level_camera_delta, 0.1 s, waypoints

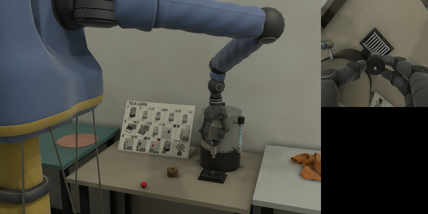R 249 590 1612, 0 100 1, -92 0 -38, 28, tips 0 -26 176, 15 25 178, -15 24 178. Base. Camera 779, 0 26 97, 100 1 0

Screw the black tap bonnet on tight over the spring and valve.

R500507500501495500485t500514495i500489496m500489497 B500500500
